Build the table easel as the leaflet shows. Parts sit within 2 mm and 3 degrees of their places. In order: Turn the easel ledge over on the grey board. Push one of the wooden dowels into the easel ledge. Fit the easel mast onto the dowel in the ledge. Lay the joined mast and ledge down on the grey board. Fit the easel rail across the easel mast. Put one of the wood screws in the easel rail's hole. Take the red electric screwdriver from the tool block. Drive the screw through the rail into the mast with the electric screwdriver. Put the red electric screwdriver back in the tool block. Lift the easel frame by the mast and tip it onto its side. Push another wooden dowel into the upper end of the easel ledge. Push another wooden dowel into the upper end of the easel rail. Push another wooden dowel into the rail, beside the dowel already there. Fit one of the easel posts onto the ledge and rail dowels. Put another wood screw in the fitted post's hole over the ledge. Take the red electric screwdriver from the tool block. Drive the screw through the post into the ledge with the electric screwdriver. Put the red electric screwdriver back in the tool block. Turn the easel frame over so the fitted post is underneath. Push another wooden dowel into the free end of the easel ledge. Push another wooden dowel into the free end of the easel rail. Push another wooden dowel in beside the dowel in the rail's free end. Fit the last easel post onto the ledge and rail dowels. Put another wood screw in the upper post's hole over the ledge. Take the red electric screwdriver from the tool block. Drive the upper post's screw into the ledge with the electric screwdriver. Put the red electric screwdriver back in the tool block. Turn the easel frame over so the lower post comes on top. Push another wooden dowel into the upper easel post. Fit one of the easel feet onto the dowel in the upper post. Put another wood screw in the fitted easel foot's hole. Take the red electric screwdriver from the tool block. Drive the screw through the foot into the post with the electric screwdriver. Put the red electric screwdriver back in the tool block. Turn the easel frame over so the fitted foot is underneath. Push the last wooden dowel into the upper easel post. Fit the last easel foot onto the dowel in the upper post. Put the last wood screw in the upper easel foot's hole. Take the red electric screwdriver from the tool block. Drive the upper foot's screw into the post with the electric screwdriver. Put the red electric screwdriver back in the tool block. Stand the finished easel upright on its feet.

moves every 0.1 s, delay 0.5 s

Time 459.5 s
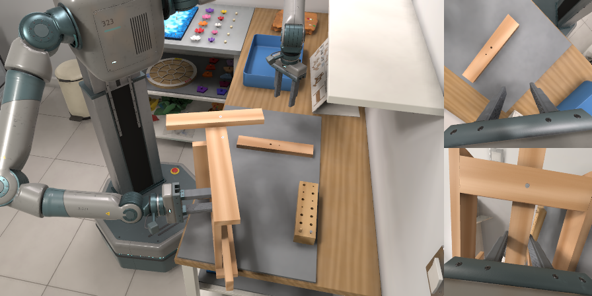C546 R500718408599500512500600500050e350699402 L555726527500600500438500579066e557633607

R507497524500497499500 B510495490
R506497522500497499500 B509495491
R505497519 B507496492
R504497515500498500500 B506497493
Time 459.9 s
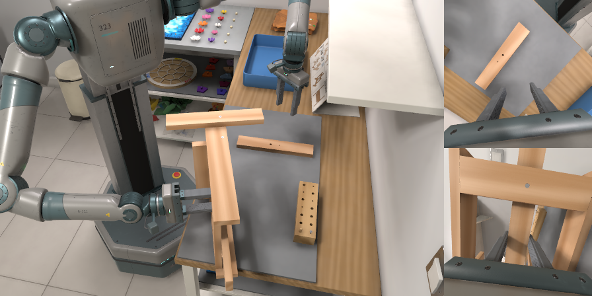C546 R500718408599500512500600500050e349703401 L555726515500600500441500581066e561633595

R503497513 B505498495
R502497510 B504498496
R501497507500499499500
hold
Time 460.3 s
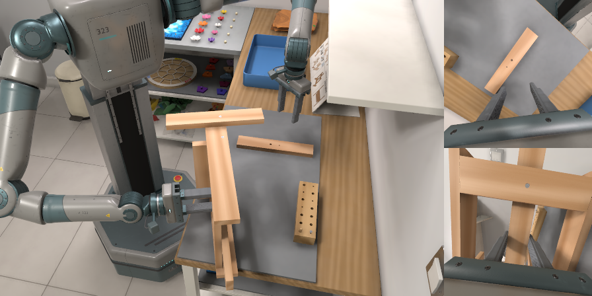C546 R500718409599500512500600500050e349705400 L555726506500600500444500583066e563633587

hold
hold
hold
hold
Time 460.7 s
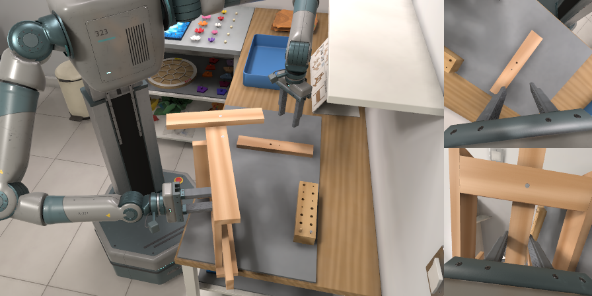C546 R500718409599500512500600500050e349707399 L555726502500600500445500583066e564633583

L498481506499500499460
L498463511499500498460
L498445514498499497460
R498496501500500500500 L498437514498499497500
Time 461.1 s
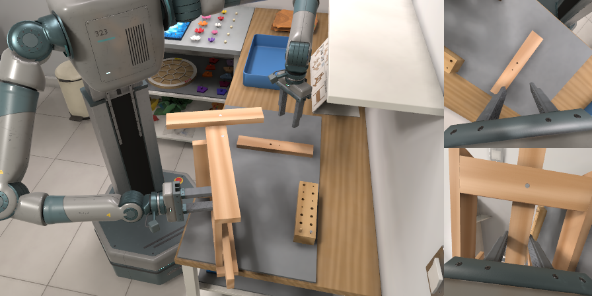C546 R500718410599500513500600500050e349706399 L555726502500600500445500583066e564633583

R498488501 L497433511497498496500
R498476501502500499500 L495431508496498495500
R499458503511497496500 L494431503496498494500
R499445507523495493500 L493431498495498493500
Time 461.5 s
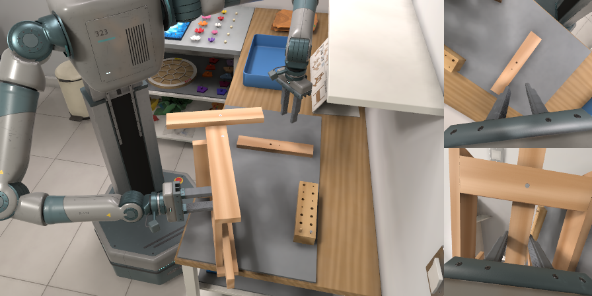C546 R500718410599500513500600500050e349706399 L555719504501600499445502583026e561634589

R500445512532493492500 L492432491494497492500
R500452514535492493500 L491433483492497490500
R500461518535491494500 L490435475491496489500
R500468520535490495500 L489438468490495488500e513464466
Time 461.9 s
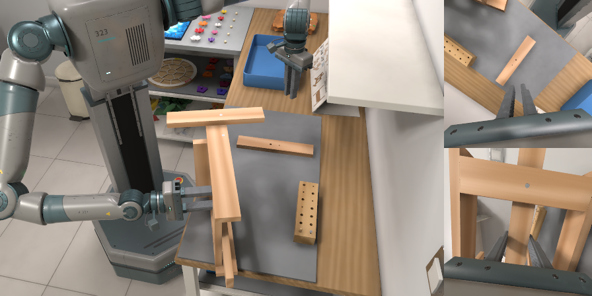C546 R500715410599500512500600500050e348705398 L554696507506600494443508582017e557634596

R500474522535490497500 L487443461489495488500
R500477522534489498500 L487447455488494487500
R500480524532489499500e511496496 L486453448487494487500
R500483524532489500500 L485460443486494487500
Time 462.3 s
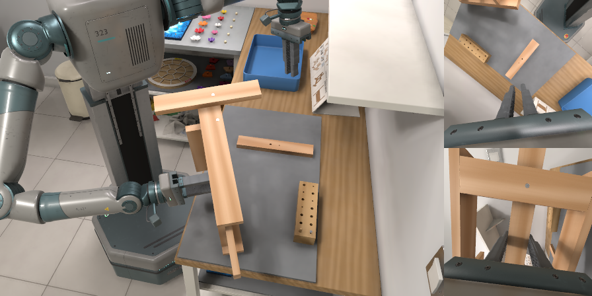C546 R500698413597487518505592538050e350701394 L552673504517598487442521579017e560628591

R501486525532488502500 L485468438486494488500
R501489526533488503500 L484475436486494490500
R501491527532488504500 L485482434487494491500e497464432
R501492527532488505500 L485487434487494492500
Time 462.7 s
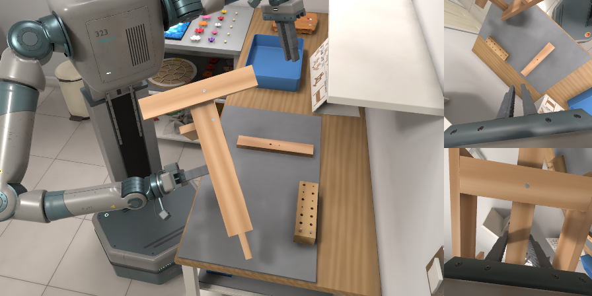C546 R501690421594475522500566575050e353701394 L549654490532592476442539571017e564613577

R501494528532488506500 L485493434488494494500
R501496528532488507500e509508506 L485498433489494496500
R502498528531489508500e507511510 L486504433491494498500
R502499527531490509500e506515514 L487509434492494500500
